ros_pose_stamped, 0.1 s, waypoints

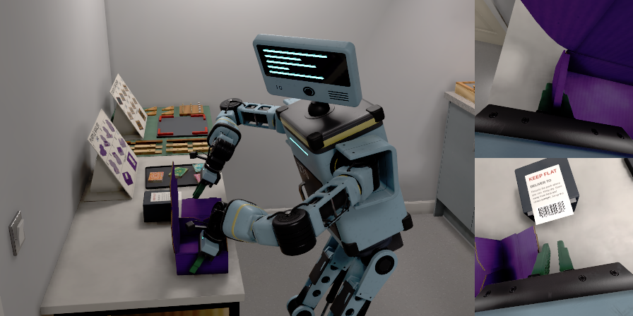R 449 -259 81, 49 -9 -87, -19 -98 0, 16. L 533 138 25, 49 -10 -87, -19 -98 1, 9. Base. Camera 761 1591 969, -23 -90 -37, -97 25 -1
right_pose: {position: {x: 0.4487, y: -0.2588, z: 0.0810}, orientation: {x: 0.961, y: -0.095, z: 0.257, w: 0.023}}
right_gripper: {position: 0.0160}
left_pose: {position: {x: 0.5328, y: 0.1379, z: 0.0254}, orientation: {x: 0.962, y: -0.089, z: 0.258, w: 0.027}}
left_gripper: {position: 0.0093}
base: {forward: 0.0000, left: 0.0000, turn_left: 0.000}

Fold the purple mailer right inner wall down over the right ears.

right_pose: {position: {x: 0.4584, y: -0.2208, z: 0.1142}, orientation: {x: 0.962, y: -0.095, z: 0.255, w: 0.024}}
left_pose: {position: {x: 0.5351, y: 0.1380, z: 0.0115}, orientation: {x: 0.962, y: -0.084, z: 0.260, w: 0.029}}
left_gripper: {position: 0.0072}
base: {forward: 0.0003, left: 0.0006, turn_left: 0.001}
